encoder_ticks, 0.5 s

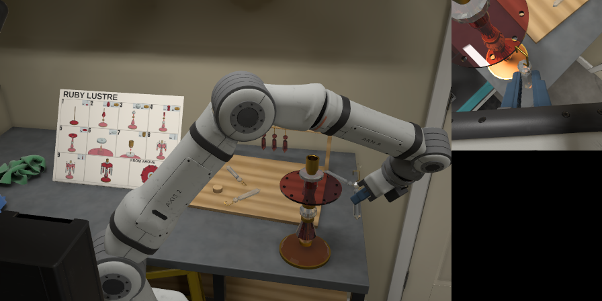R joints 71 33 81 32 87 52, 359 -473 1015, 40 44 -80, 75 -66 1, 14. Torso joints 426. Camera -516 -348 1607, 85 18 -49, 20 -98 -2
2859,2422,2967,2412,3034,2640,14,426

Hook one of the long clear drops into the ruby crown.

2938,2354,3200,2592,2867,2653,0,426
